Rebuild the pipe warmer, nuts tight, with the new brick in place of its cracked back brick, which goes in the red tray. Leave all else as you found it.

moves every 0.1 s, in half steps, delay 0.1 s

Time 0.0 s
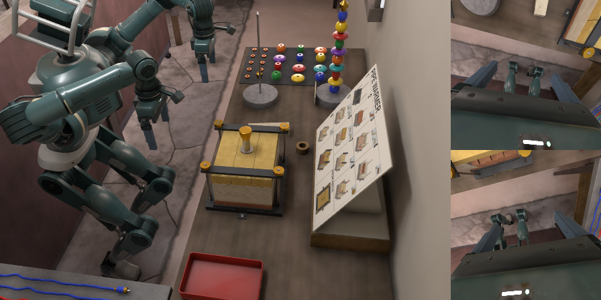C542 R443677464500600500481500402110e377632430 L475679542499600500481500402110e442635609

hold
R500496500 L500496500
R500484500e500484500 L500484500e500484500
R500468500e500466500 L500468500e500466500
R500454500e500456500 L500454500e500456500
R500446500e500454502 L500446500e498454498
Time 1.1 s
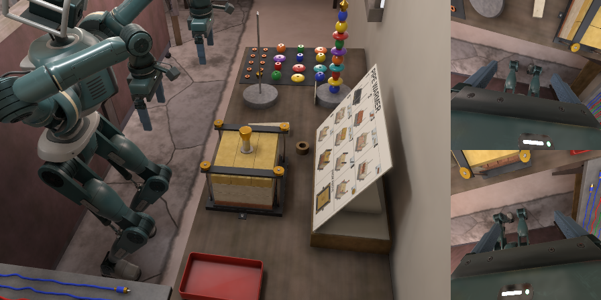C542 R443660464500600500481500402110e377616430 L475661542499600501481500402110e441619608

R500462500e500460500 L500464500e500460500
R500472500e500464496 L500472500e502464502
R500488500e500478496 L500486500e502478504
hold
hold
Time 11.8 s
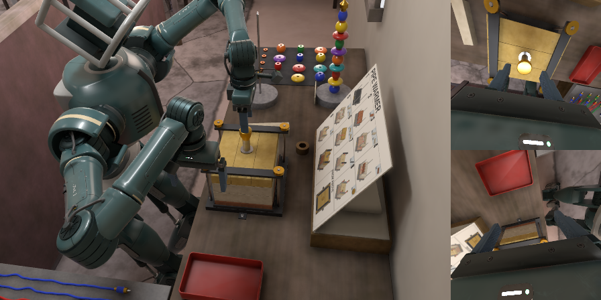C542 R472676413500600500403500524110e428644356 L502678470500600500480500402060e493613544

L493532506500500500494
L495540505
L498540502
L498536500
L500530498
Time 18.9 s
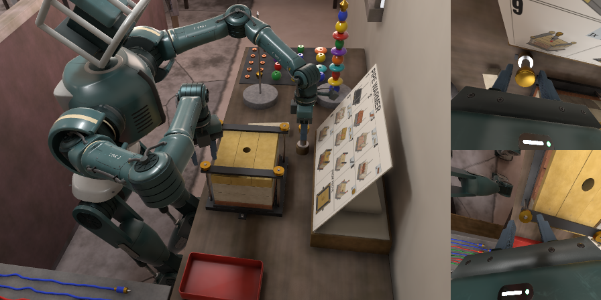C542 R472694452501600500595500531044e459632379 L549720504500600500480500402051e503644559

L500490500e499486496
L500472500e498480498
L498454500
L498440500500502500500
L500428500500504500500
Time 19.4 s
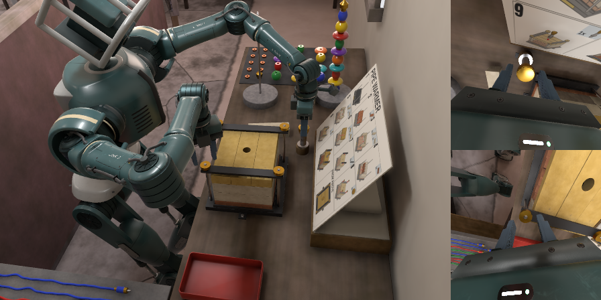C542 R472694452501600500595500531044e459632379 L549715504500600500479500402051e502640560

L500418500500506500500
L495422497500510500500
L488438490500516500500
L477458478500524500497
L465478468502532500500e496480491
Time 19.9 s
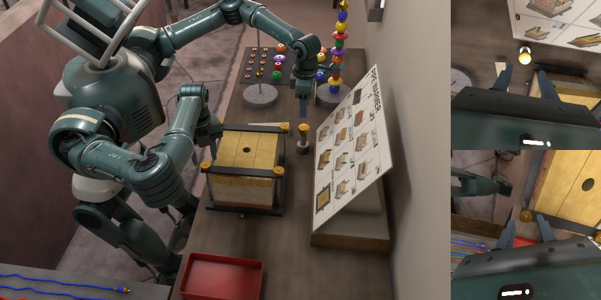C542 R472694453501600500595500531044e459632379 L547695503500600500471500404051e499632561

L451492459502542500494
L441500451500552500500
L443504452500550502500
L456506462500538502500
L473504477500524500500
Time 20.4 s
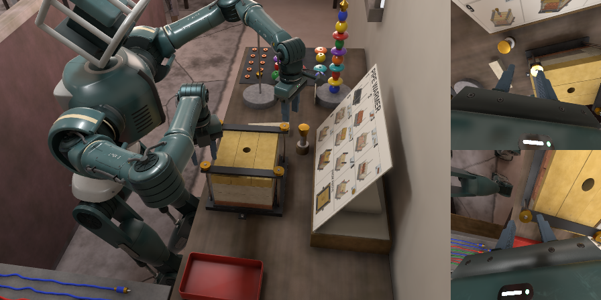C542 R472694452501600500595500531044e459632379 L534693492500600500436500423045e499629558

L488502490500510500500
hold
hold
hold
R500514500500500500497 L500516500500500500497
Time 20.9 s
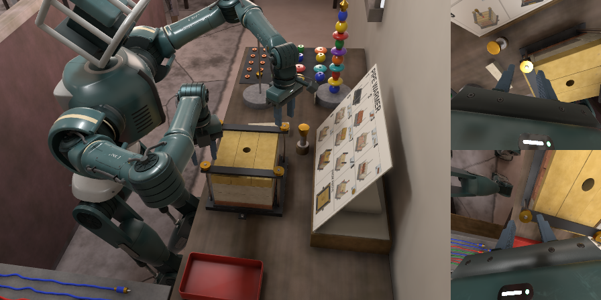C542 R472694452501600500595500531044e459632379 L530693489500600500428500431045e500629557

R500526502 L500530498500498500495
R500530502 L502534498500496500500
R500528502 L502528498
R500516500 L500518498
hold
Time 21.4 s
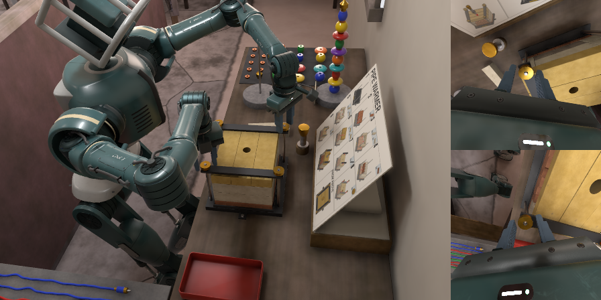C542 R472700453500600500595500531041e460635379 L530700488500600500429500429040e501632556

R500500500
R500500500500500500477 L500498500500500500478
hold
L500500500
hold
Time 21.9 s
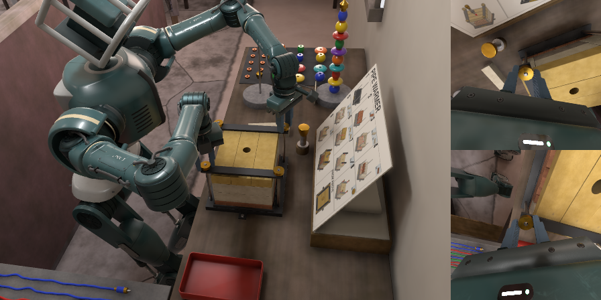C542 R472700453500600500595500531029e460636379 L530700488500600500429500429028e501633556

hold
hold
R502500500500454500500 L500500500498452500500e496486499
R502500500500408500500 L500500500498406500500
R502500500500390500500 L500500498500392500500
R502500500500388500500 L500500498500390500500e494482493
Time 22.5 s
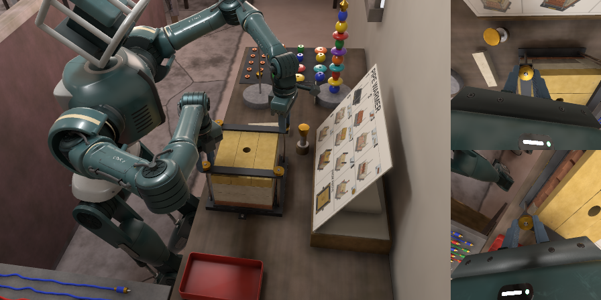C542 R472700453500600500573500569028e461637379 L530700489500600500467500406027e500631556

R502500500500390500500e502508500 L500500498498390500500
R502500500500390500500 L500500498498390500500
R502500500500388500500 L500500498498390500500
R502500500500388500500 L500500498498388500500e492478491
R502500500500390500500 L500500498498388500500
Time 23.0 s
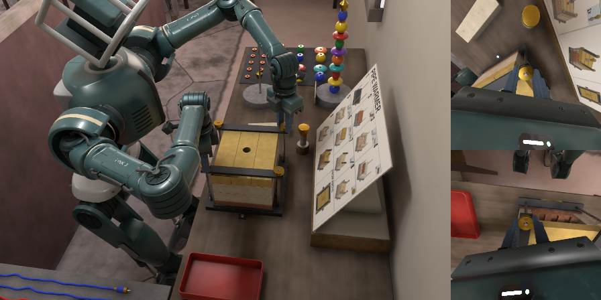C542 R472700453500600500477500597028e461641378 L530700489500600501565501424027e499626554

R502500500502390500500e500508498 L499500496498390500500
R502500500502390500500 L499500496498390498500
R502500500500388500500 L499500496498390498500
R502500500500390498500 L499498496498390498500e495490497
R502500500500390500500 L499498496498390498500
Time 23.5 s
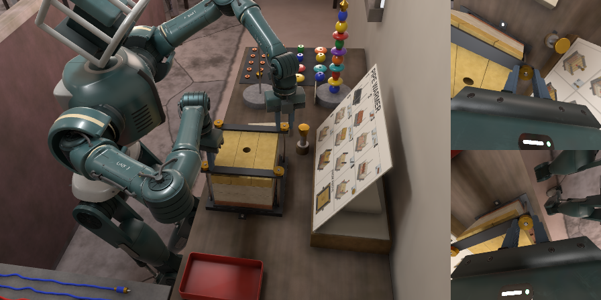C542 R472700453500600500404500529027e462644378 L530700489500600501598500518027e497620551

R502500500500388500500e500506500 L499498496498390498500e498498502
R502500500500388500500 L499498496498390498500
R502500500500390500500 L499498496498390498500e501502504
R502500500500390500500 L499500496498390498500
R502500500500390500500 L500498498498388500500e500502502
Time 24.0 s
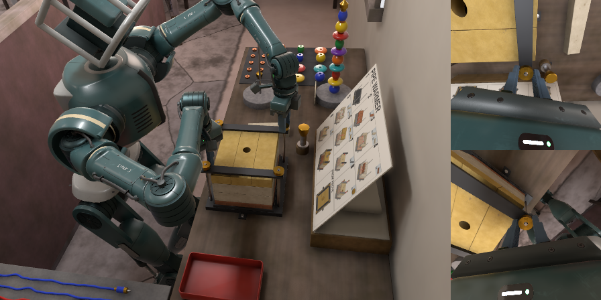C542 R472700453500600500427500432027e462647378 L530700489500600501534499594027e497620551

R502500500500390500500 L499498496498390500500
R502500500500388500500e500506500 L500498498498390500500e501504504
R502500500500388500500 L499498496498388500500
R502500500500390500500 L500498498498388498500e501502504
R502500500500390500500 L500498498498390498500
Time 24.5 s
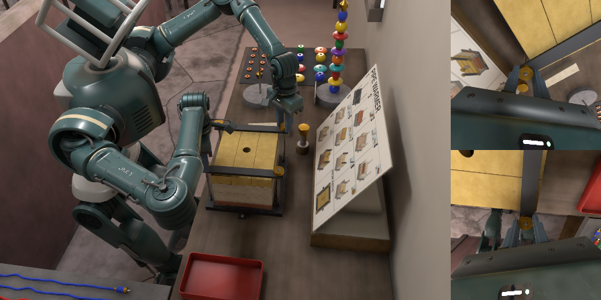C542 R472700453500600500522500403027e462649378 L530700489500600501436499576027e496619550

R502500500500390500500 L500498498496390501500e501502506
R502500500500398500511 L500498498496398499511
R502500500500436500500 L500498498498436498500
R502500500500476500500
hold
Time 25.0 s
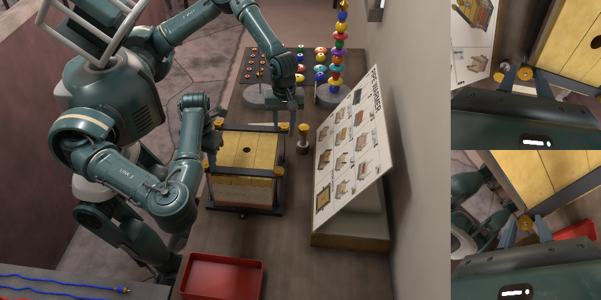C542 R472700453500600500586500449038e463652378 L530700488500600501400500507038e496618550

R500500500500508500500 L500500500498508500500
R500500500500548500500e498486500 L500502500500546500500
R500500500500588500500 L500502500502588500500
R500500500500606500500 L500500502502606500500
R500500500500610500500 L502498500500610500500
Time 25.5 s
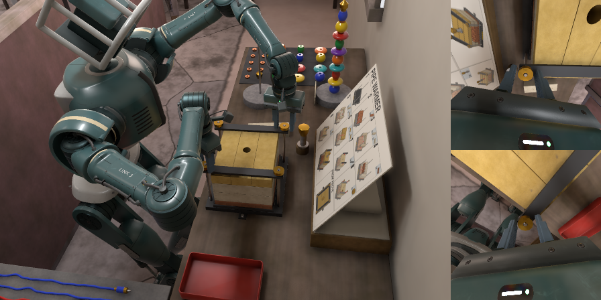C542 R472700453501600500556500417038e462650378 L530700488500600500413500549038e497621551

R500500500500612500500 L500502500500610500500
R500500500500610500500 L500502502502610500500e509514506
R498500500502610500500 L500500502502610500500
R498500500502610500500 L500500500500610500500
R500502500500610500500 L500502500500610500500
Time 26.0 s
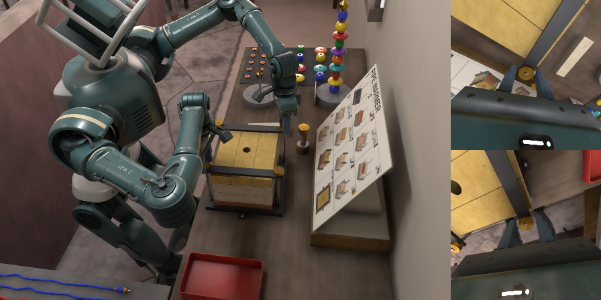C542 R472700453501600500456500410038e462648378 L530700489500600500498500600038e499626554

R502500500500610500500 L500500500502610500500
R500500500500610500500 L500500500502610500500
R500500500500612500500e498484498 L500500500500610500500
R500500500500610500500 L502500500500610500500
R500498500502610500500 L500500500500610500500e502508502
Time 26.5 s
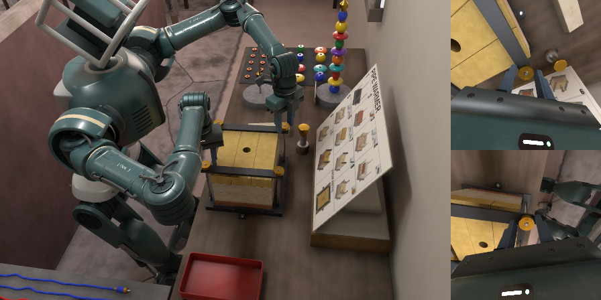C542 R472700453500600500400500493038e462645378 L530700488500600500586500552038e501632556

R500498500502610500500 L500500500500610500500
R498500500500612500500 L500500500500610500500
R500502502500612500500 L500502502500610500500
R500500500500610500500e499486504 L500500502502612500500
R500500500500610500500 L500500500502610500500
